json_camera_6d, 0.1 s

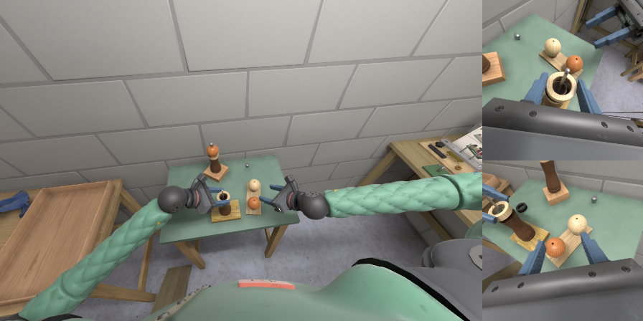R 109 135 736, -60 -5 79, 67 -57 48, 63. L -72 144 712, 71 9 70, 48 67 -57, 51. Head -9 49. Camera 789, 0 -65 -76
{"right": {"position": [0.109, 0.135, 0.736], "rotation": [-0.427, -0.823, -0.374, 0.672, -0.566, 0.477], "gripper": 0.063}, "left": {"position": [-0.072, 0.144, 0.712], "rotation": [0.524, -0.737, -0.428, 0.477, 0.670, -0.569], "gripper": 0.051}, "head": [-0.153, 0.862]}

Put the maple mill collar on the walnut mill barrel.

{"right": {"position": [0.109, 0.135, 0.736], "rotation": [-0.428, -0.823, -0.374, 0.672, -0.566, 0.477], "gripper": 0.063}, "left": {"position": [-0.072, 0.149, 0.718], "rotation": [0.524, -0.736, -0.428, 0.478, 0.671, -0.568], "gripper": 0.041}, "head": [-0.153, 0.862]}
